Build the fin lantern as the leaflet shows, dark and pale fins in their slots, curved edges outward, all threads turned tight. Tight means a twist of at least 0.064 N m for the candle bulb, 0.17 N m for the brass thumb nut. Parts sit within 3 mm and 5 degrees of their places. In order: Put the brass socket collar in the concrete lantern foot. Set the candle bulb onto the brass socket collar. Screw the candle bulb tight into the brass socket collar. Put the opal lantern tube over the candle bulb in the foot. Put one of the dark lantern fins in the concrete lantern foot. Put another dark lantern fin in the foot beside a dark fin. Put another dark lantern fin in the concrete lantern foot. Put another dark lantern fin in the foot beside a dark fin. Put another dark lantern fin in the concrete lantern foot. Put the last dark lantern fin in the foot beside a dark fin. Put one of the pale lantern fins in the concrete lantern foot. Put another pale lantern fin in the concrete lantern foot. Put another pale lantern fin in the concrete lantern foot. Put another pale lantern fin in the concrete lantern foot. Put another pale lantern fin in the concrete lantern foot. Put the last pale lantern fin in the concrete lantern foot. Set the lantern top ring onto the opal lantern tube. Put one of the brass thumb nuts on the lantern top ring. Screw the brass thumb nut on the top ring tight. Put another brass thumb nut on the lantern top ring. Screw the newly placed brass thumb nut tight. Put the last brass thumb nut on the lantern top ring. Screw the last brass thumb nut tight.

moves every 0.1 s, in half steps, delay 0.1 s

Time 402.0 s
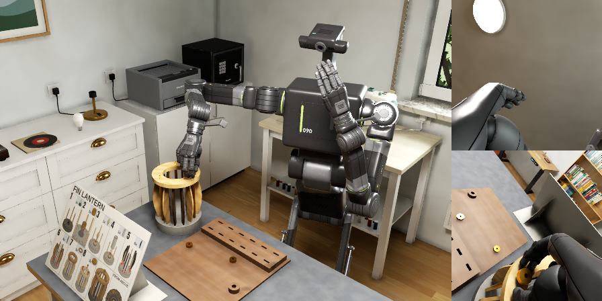C527 R466703616500600501474501403032t516523624i524570625m506571626r490540566l479539559e464660716 L578610608466448578521576561096t515512623i521394624m504394625r487393622l472396602e621727600

R500498500500408500500
R500498500500404500500
R502498499500398500500
R501498497500394500500
R501498497500386500500e475468415
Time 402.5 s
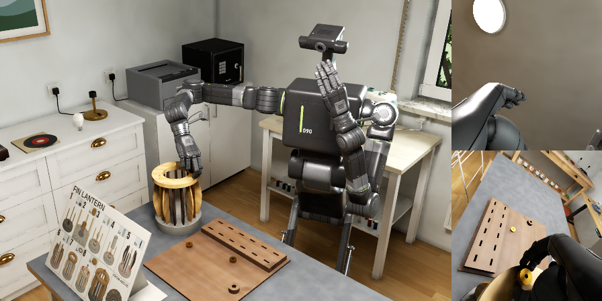C527 R466703616499600500555501417032t516523624i524570625m506571626r490540566l478539560e462659712 L578610608466448578521576561096t515512623i521394624m504394625r487393622l472396602e621728600

R501498497500380500500 Le501498504
R501498497500376500500e481462390
R502500499502376499500
R502494499502390499500
R503498501503408501500t499502500i500498500m500497500e500484422
